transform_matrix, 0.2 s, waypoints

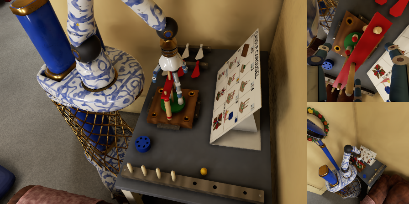R 352 121 957, 0 0 -100, 96 30 -1, 141, tips 0 -77 148, 68 39 147, -68 39 147. Base. Camera 758 -490 1694, -43 49 -75, 84 52 -14
matrix: -0.296 0.955 -0.005 0.352 0.955 0.296 -0.003 0.121 -0.001 -0.005 -1.000 0.957; gripper: 0.141; thumb: 0.000 -0.077 0.148; index: 0.068 0.039 0.147; middle: -0.068 0.039 0.147
base: 0.000 0.000 0.000

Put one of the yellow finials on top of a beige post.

matrix: -0.296 0.955 -0.005 0.352 0.955 0.296 -0.003 0.121 -0.001 -0.005 -1.000 0.958; gripper: 0.142; thumb: 0.000 -0.079 0.147; index: 0.069 0.040 0.147; middle: -0.069 0.040 0.147
